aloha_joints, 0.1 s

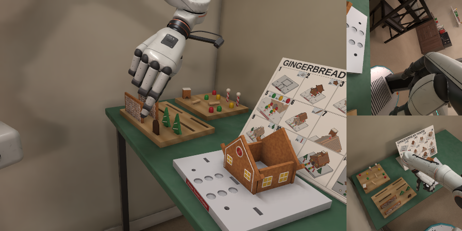R joints 23 38 83 -58 126 84, 474 -224 949, -17 35 -92, -92 -40 2, 58, tips 21 13 180, 31 124 182, 7 61 143, -14 57 94, -31 55 85. Torso joints 523. Base. Camera -33 -681 1181, 74 55 -37, 61 -80 3
[0.401, 0.656, 1.446, -1.015, 2.200, 1.470, 0.43, 0.021, 0.013, 0.180, 0.031, 0.124, 0.182, 0.007, 0.061, 0.143, -0.014, 0.057, 0.094, -0.031, 0.055, 0.085, 0.523, 0.000, 0.000, 0.000]

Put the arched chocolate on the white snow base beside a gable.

[0.401, 0.655, 1.447, -1.014, 2.199, 1.470, 0.72, 0.022, -0.015, 0.176, 0.023, 0.149, 0.177, 0.009, 0.062, 0.107, -0.014, 0.057, 0.093, -0.030, 0.055, 0.085, 0.523, 0.000, 0.000, 0.000]
